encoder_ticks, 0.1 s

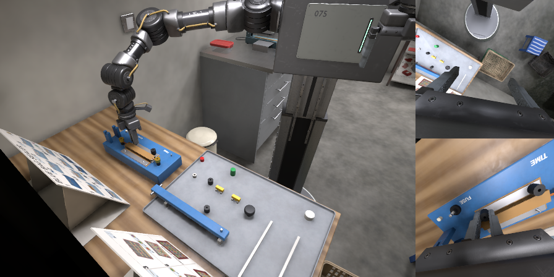R joints 65 80 -94 74 -61 3 120, 355 -687 85, 0 0 -100, 57 82 0, 19. L joints 137 20 -88 139 -64 41 -140, 296 112 466, 0 0 -100, 0 100 0, 110. Torso joints 888. Camera 991 -151 714, -73 -24 -64, -30 95 -2
2785,2961,979,2895,1356,2087,3413,19,3603,2280,1050,3633,1324,2515,454,110,888

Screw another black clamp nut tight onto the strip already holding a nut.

2784,2962,985,2898,1351,2084,3789,13,3603,2281,1050,3633,1324,2516,453,110,887
